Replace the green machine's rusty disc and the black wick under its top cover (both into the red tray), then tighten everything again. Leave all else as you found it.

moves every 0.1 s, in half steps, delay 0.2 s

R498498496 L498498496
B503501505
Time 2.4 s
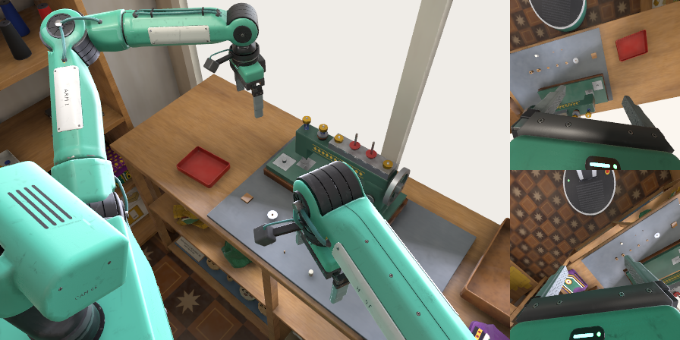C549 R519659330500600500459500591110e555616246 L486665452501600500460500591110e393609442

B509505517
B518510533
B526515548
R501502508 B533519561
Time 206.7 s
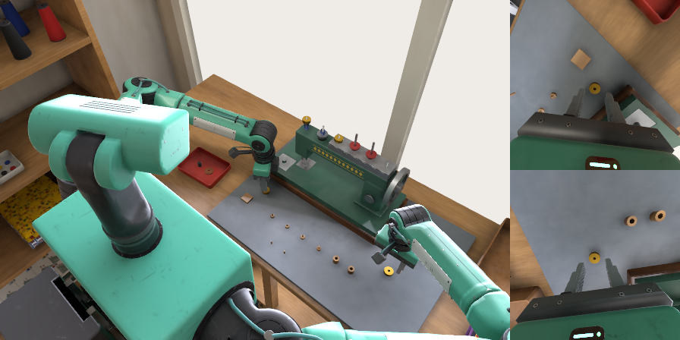C549 R578752377499600500425500566040e595666291 L493752451500600499519500598040e405677475

hold
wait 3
R500498498 L500498498
L502498498
R500498498
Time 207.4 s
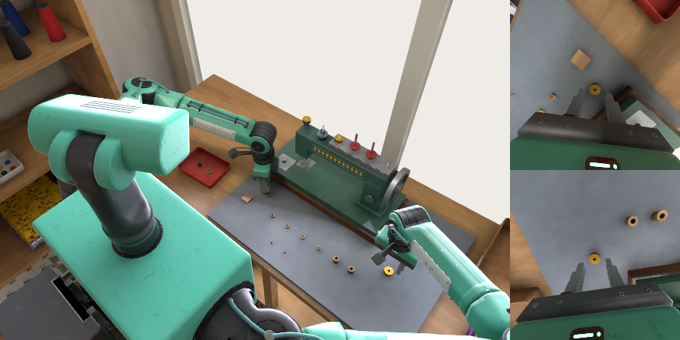C549 R578753377500600500425500566040e595666291 L493752452500600499519500598040e405677475

hold
hold
hold
R498520498e497504510 L498520498e507506495
R500540498e498512514 L498542498e509514493
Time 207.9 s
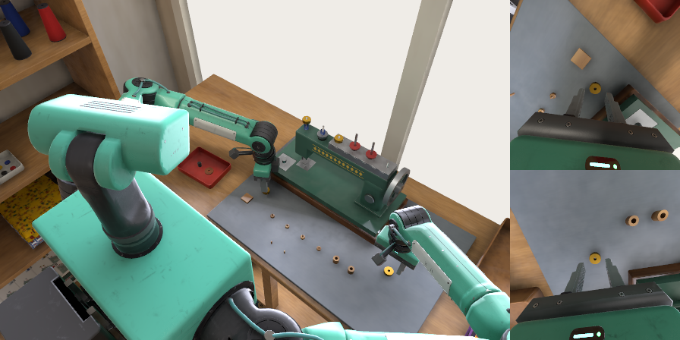C549 R578753377500600500425500566040e595666291 L494752451500600499519500598040e405677475

R500544498 L498544498
R498532498 L500532498
R498512500 L500512500
R498504498 L498506498
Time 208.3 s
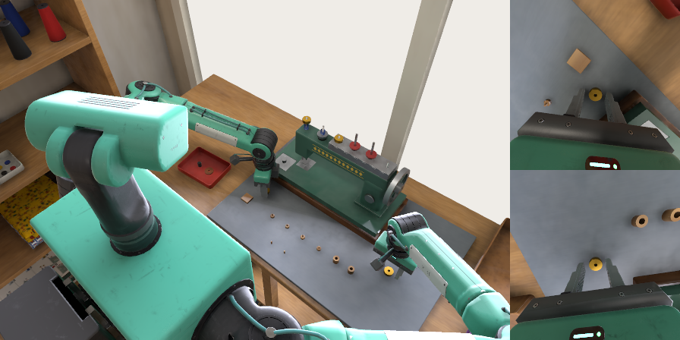C549 R578760376499600500425500566040e594668292 L494759451500600499519501598040e406679474

hold
hold
R498498500500498500460 L500498500502500500460
hold
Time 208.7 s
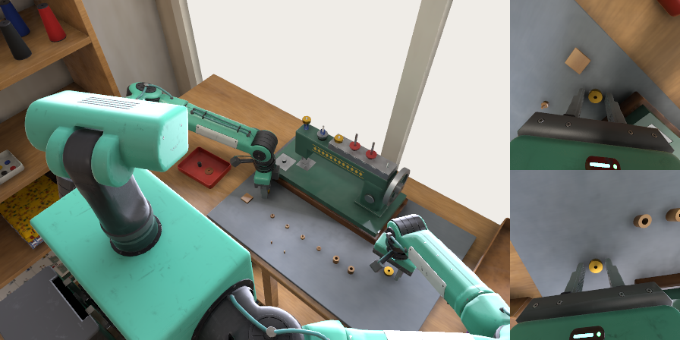C549 R578761376500600500425500566040e594669293 L494761451500600499519500598040e407680474

L498498498
R498498498
hold
hold
R498494498 L498494500
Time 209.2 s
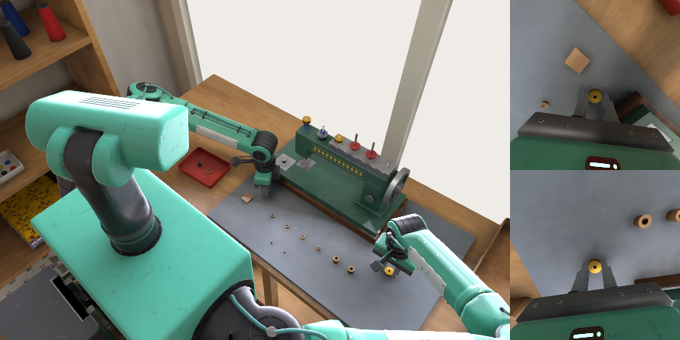C549 R578761376499600500424500565023e594669293 L494761451500600500519500598023e407680474

R498488498 L498488500
R498480500 L500480498
R498474500 L500474498
R500468498 L500468498
R500462498500504498500 L498462500500496500500
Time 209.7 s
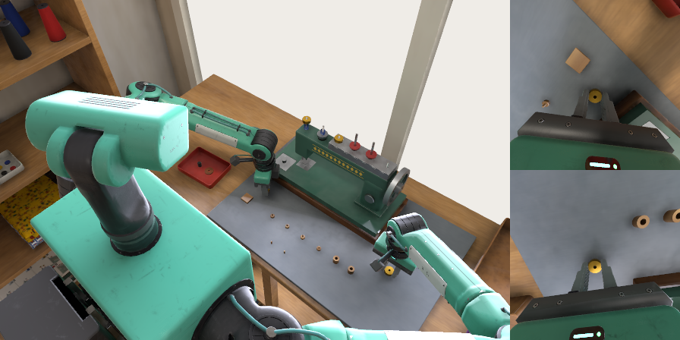C549 R578760376499600500424500565023e594669292 L494759451500600500519500598023e406679474

R498440498500514500500 L498440498500484500500
R498416498500526500500 L498416498500472500500
R500392500500532500500 L500394500500466500500e499456508
R498384498500534500500 L498386500498464500500e501450508
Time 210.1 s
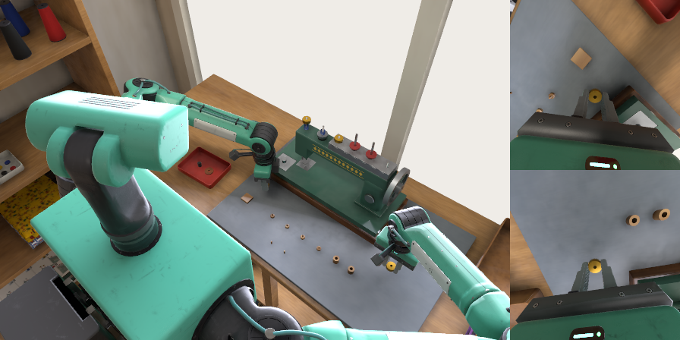C549 R578752376500600500427500568023e595665290 L494751451500600500515500599023e405676475

R498382498500534500500 L500382500500464500500e501448508
R498382500500534500500 L500382500500464500500e505454505
R499382506500534500500 L504382500500464500500e507452505
R500384514500534500500 L510382503500464500500e515448504
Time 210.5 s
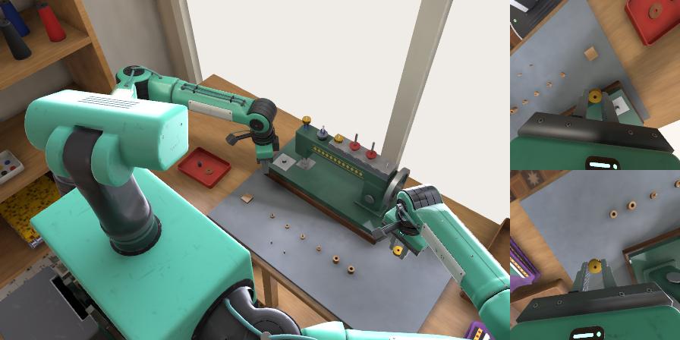C549 R578729376500600500445500584023e595657286 L494728451501600500490500599023e404666477

R496392535500534500500e500456536 L527388505500464500500
R497402557498532500500e499454563 L546398511500464502500
R496420583500532500500e496458587 L570412516500464500500
R495448597500532500500e492472600 L587436520500464500500
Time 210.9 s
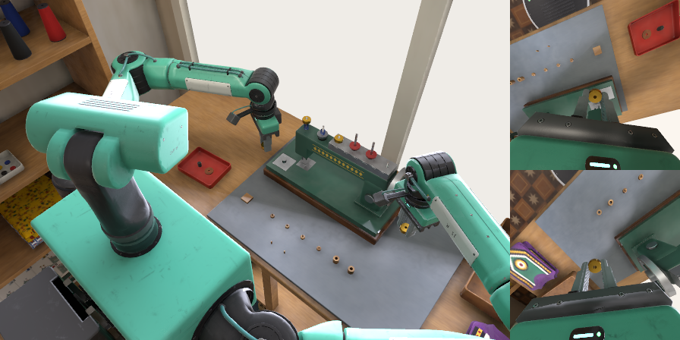C549 R578705380500600500467500594023e595648288 L496704452500600500464500593023e407656477

R495466609500534500500 L601450522500464500500
R493480612500534500500 L607464524502464500500
R493488612502534498500 L607474524502464498500
R493492610502534498500 L603482522502464498500
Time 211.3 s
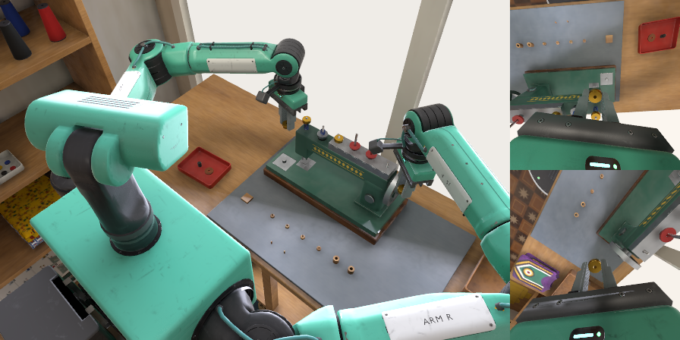C549 R578693400500600499491501600023e593641308 L514689456499600499441500581023e424648475

R493510591502534500500 L579512517502464498500
R494528565502530500500 L548544511504468500500
R498534532502518498500 L521550504502480500500
R497528510 L504534500
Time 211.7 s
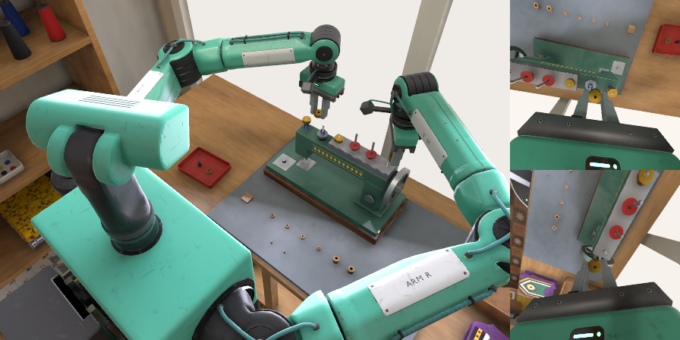C549 R577692422499600499515501599023e588640330 L535686460500600499422500563023e443646469

R496520498502502500500 L498520496
R498512496 L496512496
hold
hold
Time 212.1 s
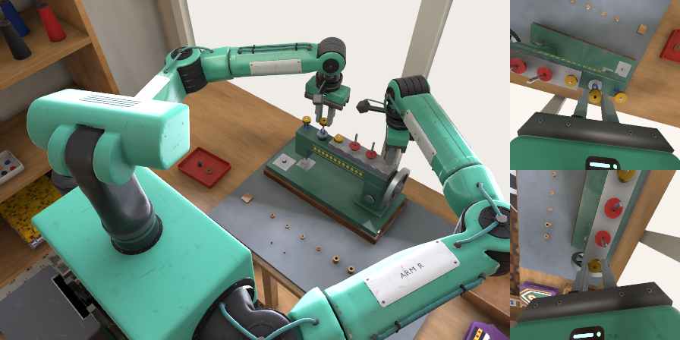C549 R577698426500600500524500597023e586643333 L538695461500600500417500556023e445650468

hold
hold
hold
hold
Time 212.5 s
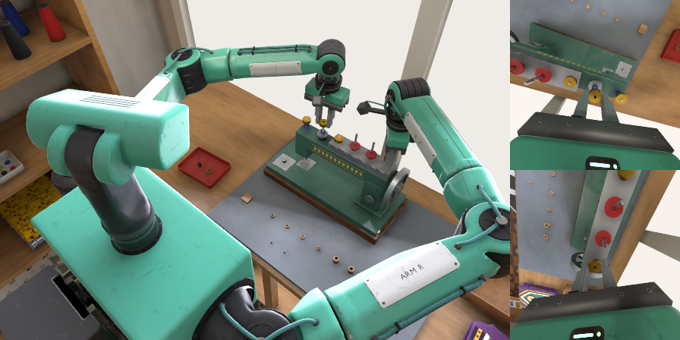C549 R577699426500600500524500597023e586643333 L537695461500600500417500556023e445650468

R498500498 L498500498
R498504498 L500504498502500498500
R498508498 L500508500
R498508496 L498508500
R500504496
L498502498
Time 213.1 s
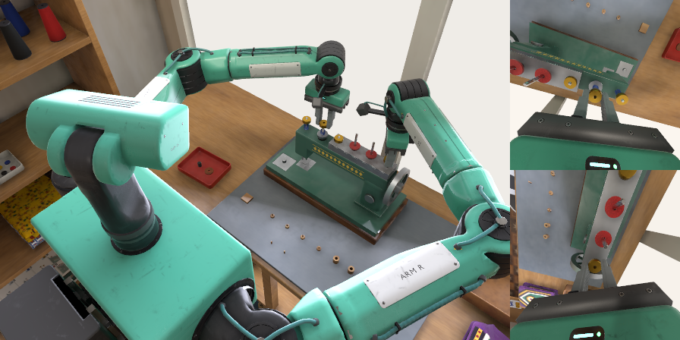C549 R577700426500600500524500597023e587644333 L538697461500600501417500556023e445651468

R498498498
hold
hold
hold
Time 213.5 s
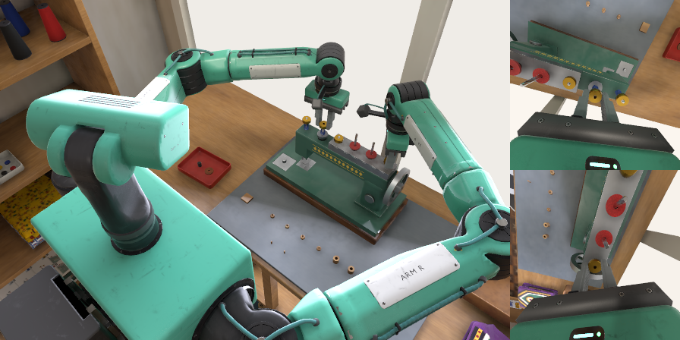C549 R577701426500600500524500597023e587644333 L538698461500600501417500556023e445652468

R498504498 L498504498
R498512498 L498510498
R498512498 L498512498
R498506500500504500500 L498506498500504500500
R498500498500532500500 L498502496500532500500
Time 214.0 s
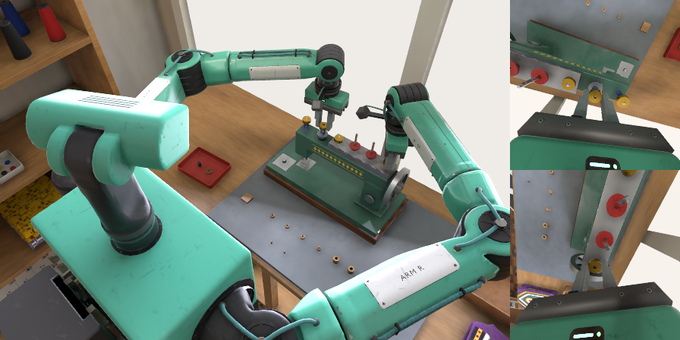C549 R577703426500600500524500597023e587645333 L538699461501600501417500556023e445652468

R498498498500564500500e497500506 L500498496500562500500e506496497
R498498498500588500500 L500498496498588500500
R498498498500600500500e495492511 L500498496498600500500
R498498498500606500500 L498498496500606500500
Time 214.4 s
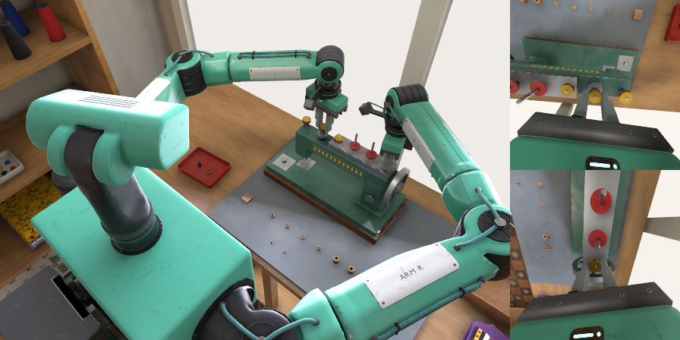C549 R577703426500600500552500586023e587645333 L538700461500600500437500577023e444652468

R498498498500608500500 L498498496500606500500
R498498498500608500500 L498498496498606500500e504502498
R498498498500608500500 L498498496498608500500
R498498498500608500500 L498498496498608500500
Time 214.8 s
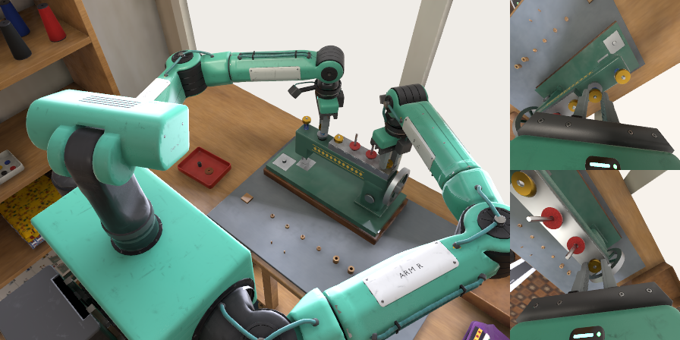C549 R577703426500600500596500527023e586643333 L538700461501600500507500600023e444653468

R498498498500608500500e497502506 L498498496498608500500e508500497
R498498498500608500500e495492509 L498498496498606500500
R498498498500608500500 L498498496498606500500
R498498498500606500500 L498498498498606502500
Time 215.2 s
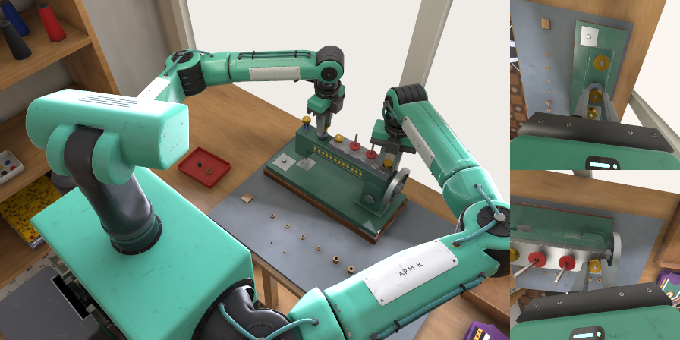C549 R577703426500600500587500452023e586643333 L538700461501600500575500567023e444652468

R498498498500608500500 L498498498500608502500e508502497
R498498498502608500500 L498498498500608500500
R498498498502608500500 L498498498498608500500
R498498498500606502500e496502504 L498498498500606500500e506498497
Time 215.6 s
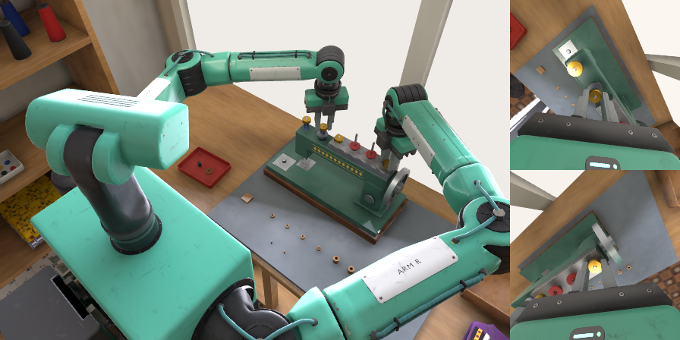C549 R577703426500600499529499404023e586640334 L537700461500600500600500496023e445653468

R500498498500608502500 L498498498500606500500
R500498498502608500500 L498498498500606500500
R500498498500604500500 L498498498498602500500e504500498
R500498498500588500500 L498498498498588500500
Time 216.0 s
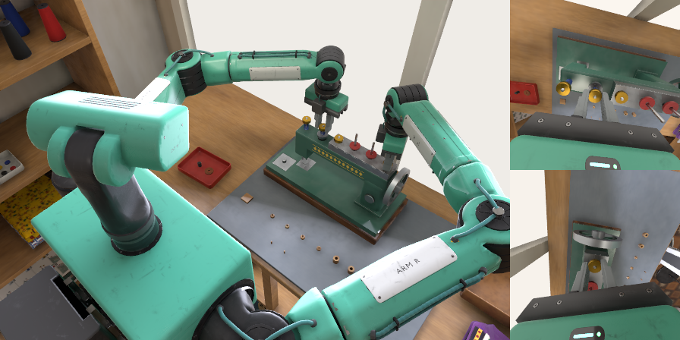C549 R577703426500600500454500411023e586639334 L537700461500600500570500428023e445652468

R498498498500568500511 L498498498500566500511
R498498498500538500500 L500498498500536500500
L500498498500514500500
hold
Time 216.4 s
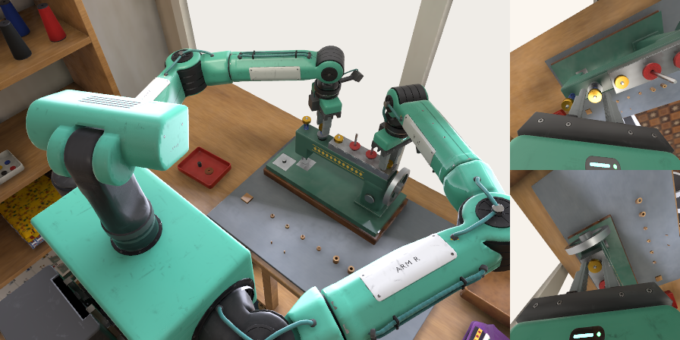C549 R577703426500600500412500452034e585638334 L537700461500600500519501402034e445652468

R498498498500494500500 L496498498500494500500
R498498498500466500500 L496498498500464500500
R498498498500432500500 L498498498500432500500e504502498
R498498498500406500500 L500500498500406500500
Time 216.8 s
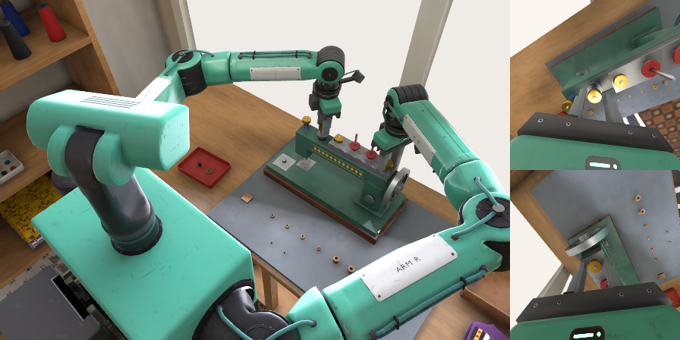C549 R577703426500600500414500449034e585638334 L537700461499600500522500402034e445652468

R500498498500392500500e498508504 L500498498500392500500e506500497
R500500498500386500500 L498500498502386500500
R498498498502384500500 L498496498502386500500
R496498498502386500500e500512502 L498498498502386500500e504500498
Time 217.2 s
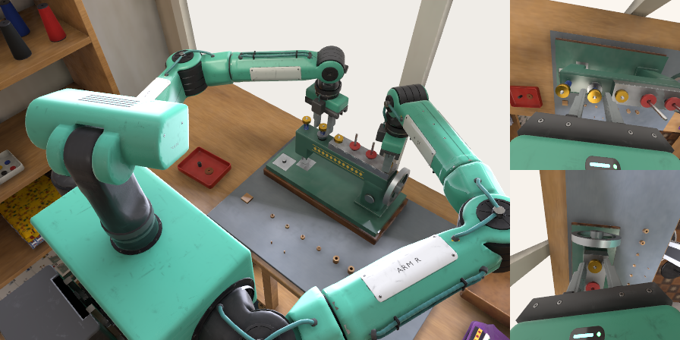C549 R577704426499600500466499406034e586639334 L538700461499600499579500438034e445652468

R498498496500386498500 L498498498500384500500
R498498498500384498500 L498496498500384500500
R498498498500384500500e499512506 L498498498500384500500e504502498
R498498498500384500500 L498498498502384500500
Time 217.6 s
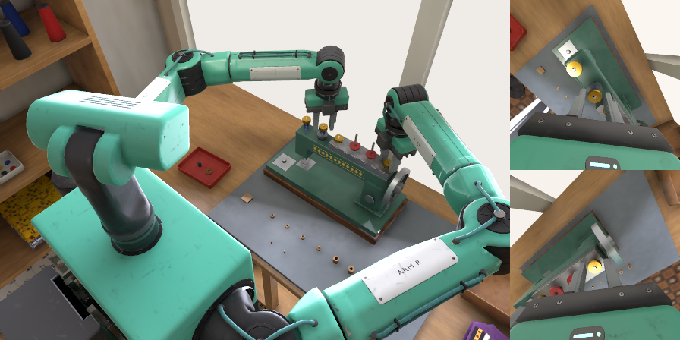C549 R577703426500600500546500411034e586640334 L538700461500600499599500516034e445652468

R498498498500384500500 L498498498502384500500
R498498498500384500500 L498498498500384500500e506504497
R498498498500386500500 L498498500500386500500
R498498498500384500500e498506504 L498498500500384500500e506498497
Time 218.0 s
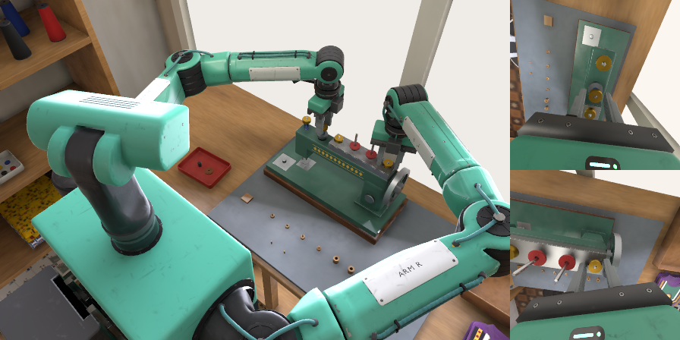C549 R577703426500600500596500473034e586642334 L538700461500600500556500583034e444653468

R498498498500386500500 L498500498500386500500
R500496498500384500500 L498496498502384500500
R498498498500384500500e498508504 L498498498502384500500e506500497
R498498498500386500500 L498498498500384500500
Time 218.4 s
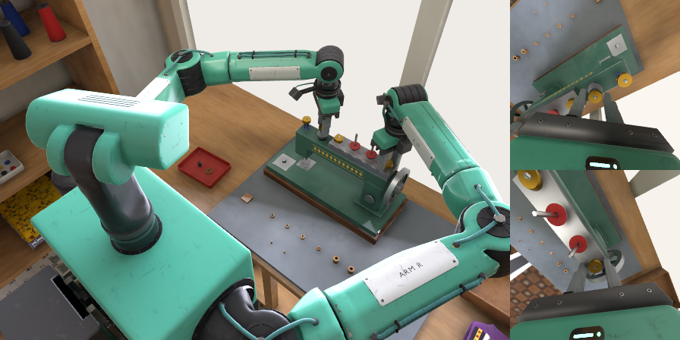C549 R577703426500600499579500561034e586644334 L538700461501600500466500594034e444653468

R498498498500384500500 L498498498500384500500
R498498498500384500500e498508504 L498498498500386500500e506502497
R498498498500386500500 L498498498502386500500
R498498498500384500500 L498496498502384500500
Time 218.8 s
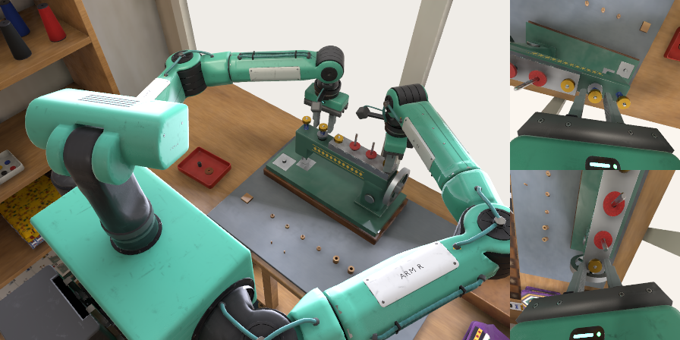C549 R577703426500600500519500598034e586644333 L538700461500600500412500548034e444653468

R498498498500386500500e498508504 L498498496500386500500e506502497
R498498500500384500500 L498498498500384500500
R498498500500388500500 L498498498502388500500
R498498498500404500500 L498498498502404500500e506504499
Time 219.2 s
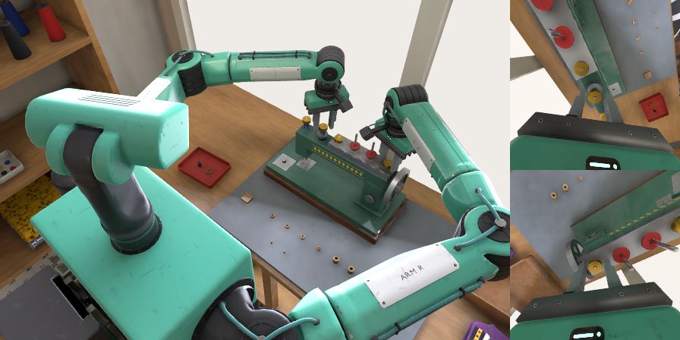C549 R577703426500600500441500581034e587645333 L537700461500600500405500469034e445653468

R498498498500428500500 L500498498500430498500
R498498498500460500500 L498498498500460498500
L498498498
hold
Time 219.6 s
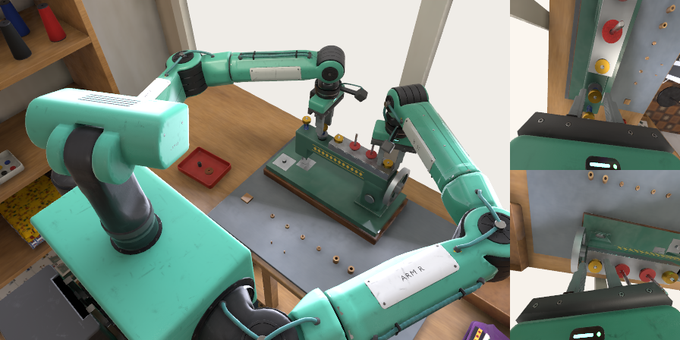C549 R577703426500600500405500531034e587646333 L538700461500600500441500419034e445653468

R498498498500500500466 L498498498500500500466
L498498498
hold
hold
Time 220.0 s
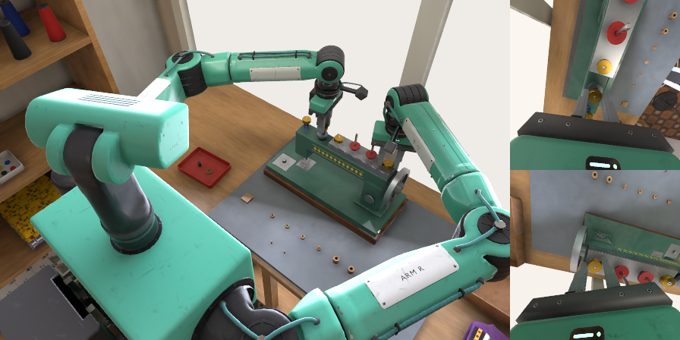C549 R577703426499600500404500528024e587647333 L538700461500600500443500418024e445653468

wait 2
R498498498502534498500 L498498498500534500500
R498498498500572498500e496502504 L498498498500572500500e506496497
R498498498500598500500 L498498498500598500500
R498498498500608500500 L498498498500608500500
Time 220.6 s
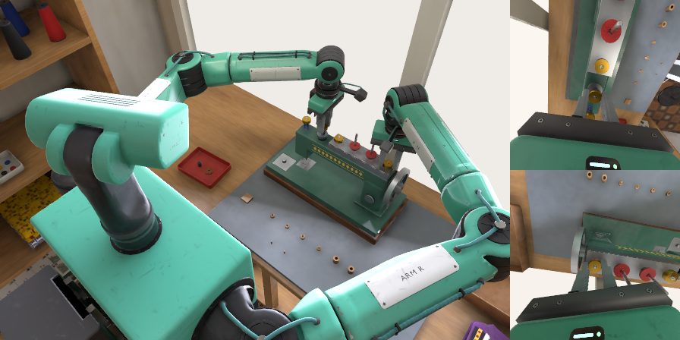C549 R577703426500600500410500543023e587647333 L538700461500600500431500428023e445653468

R498498498500614500500 L498498498500614500500e506502499
R498498498500614500500 L498498498500614500500
R498498498500614500500 L498498498498614500500
R498498498500616500500e497506506 L500498498498616500500e506500497
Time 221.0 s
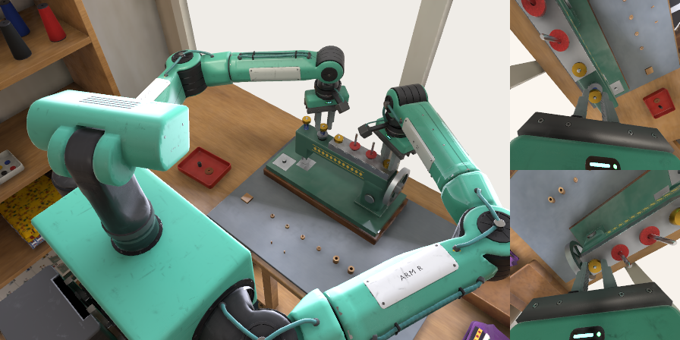C549 R577703426500600500466500594023e587646333 L537700461500600501400500496023e444653468

R498498498502616500500 L500498498500616500500
R498498498502616500500e497494506 L500498498500616500500
R498498498500616500500 L500498498500616500500
R498498498500616500500 L500498498500616500500e504500498
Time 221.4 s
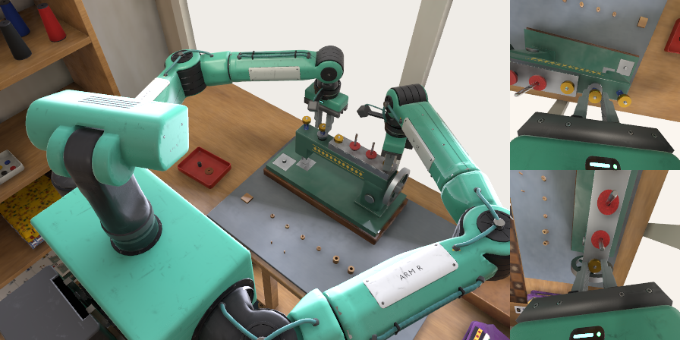C549 R577703426500600500546500589023e587646333 L537700461500600500430500571023e444652468

R498498498502616500500 L500498498498616500500
R498498498502616500500 L500498498498616500500
R498498498500614500500e496502504 L500498498500614500500e506500497
R498498498500616500500 L500498498500616498500
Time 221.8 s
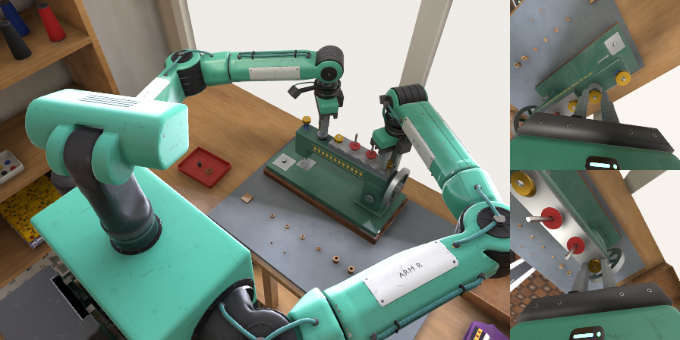C549 R577703426500600500599500517023e586643333 L537700461500600500515500599023e444653468

R498498498500616500500 L500498496498616500500
R498498498500616500500e497490506 L500498496498616500500e507500495
R498498498500616500500 L500498496498616500500
R498498498500616500500 L500498496498616500500
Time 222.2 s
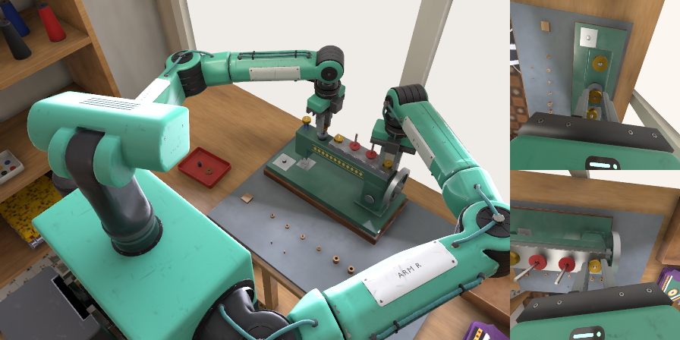C549 R577703426500600499585500447023e586643334 L537700461500600500576500565023e444653468

R498498498500614500500 L500498496498614500500e506502497
R498498498500616500500 L500498496498616500500
R498498498502616500500 L498498496498618500500
R498498498500616500500e496502504 L498498496498616500500e506500497
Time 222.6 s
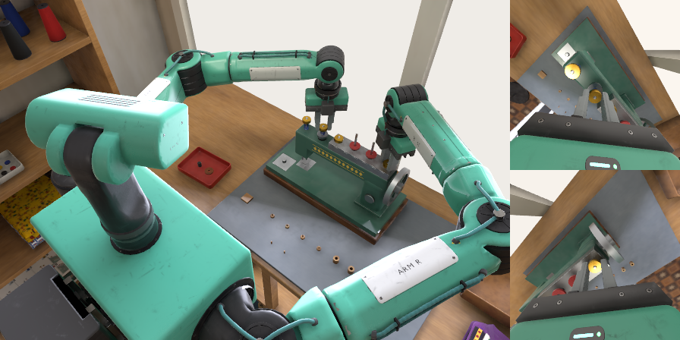C549 R577703426500600500508500400023e586640334 L537700461500600500597500477023e445652468

R498498498500616500500e495492505 L498498496498616500500
R498498498500612500500 L498498496498612500500
R498498498500594500500 L498498496498594500500
R498498498500570500511 L498498496500570500511
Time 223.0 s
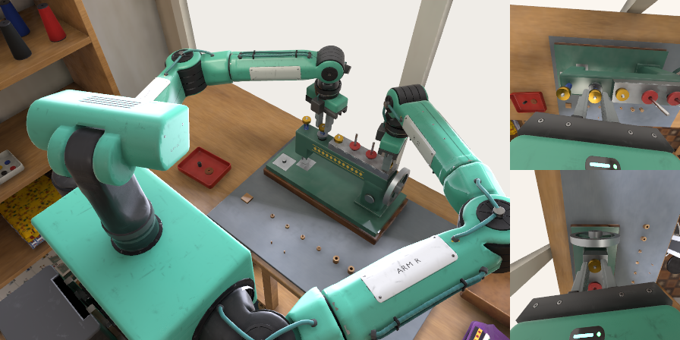C549 R577704426500600500440500420023e586639334 L538700461500600500557500418023e445652468

R498498498500542500500 L498498496500542500500
L498498498
hold
R500498498500494500500 L498498498500494500500
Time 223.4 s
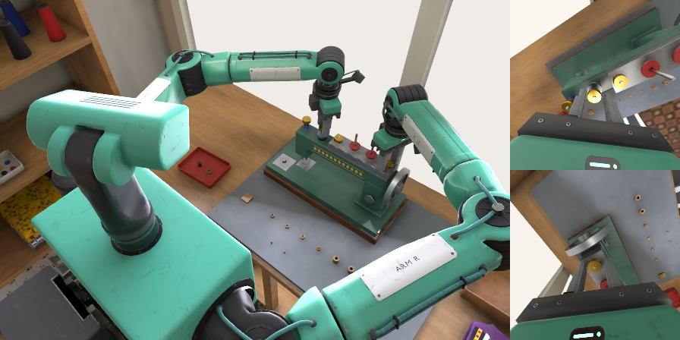C549 R577704426500600500412500453034e585637334 L537700461500600501518501402034e445652468

R500498498500464500500e499508506 L498498498500466500500e506496497
R498498498500432500500 L498498498500432500500
R498498498500406500500 L498498498500404500500
R498498498500392500500e499510506 L498498498500392500500e506502497
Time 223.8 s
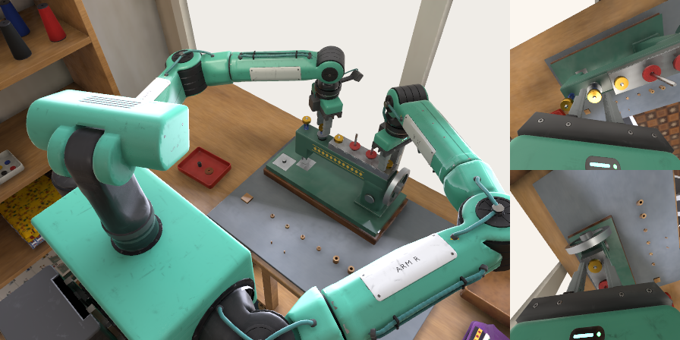C549 R577704426500600500421500439034e585638334 L538700461500600500533500406034e445652468

R498498498500386500500 L498498500502386500500
R498498498502386500500 L498498500502386500500
R498498498502384500500e500510502 L498500498500384500500e506502497
R500498496500384500500 L498498498500384500500
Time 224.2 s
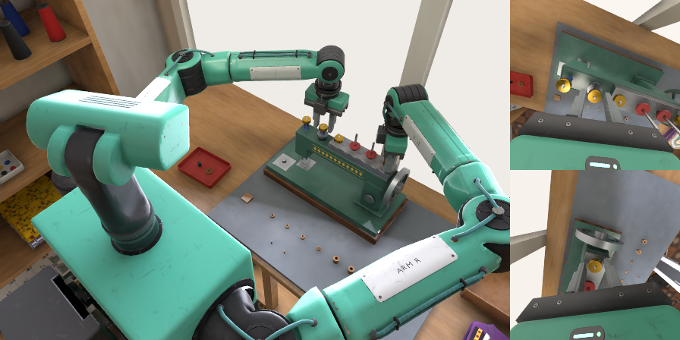C549 R577703426499600500485499401034e586639334 L538700461500600500589500455034e445652468

R498498498500384498500 L498496498502384500500
R498500498500384498500 L498498496502384500500e504504498
R498498498500384500500 L498498498500384500500
R498496498500386500500e498508504 L498498498500386500500e506500497
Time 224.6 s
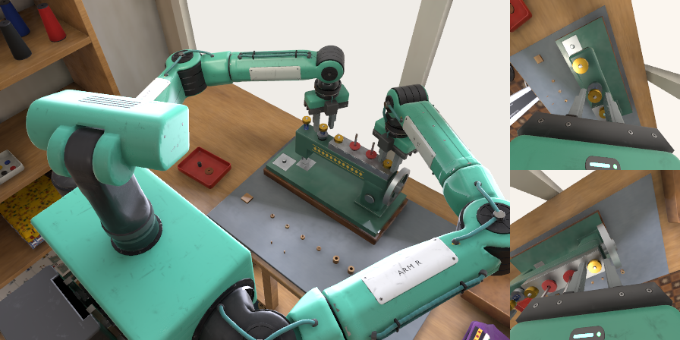C549 R577704426500600500563500422034e586641334 L538700461500600500593500536034e445652468

R498498498500384500500 L498500498500384500500
R498498498500384500500 L498498498502384500500
R498498498500384500500e499512506 L498498498500384500500e506500497
R498498498500384500500 L498498498500384500500
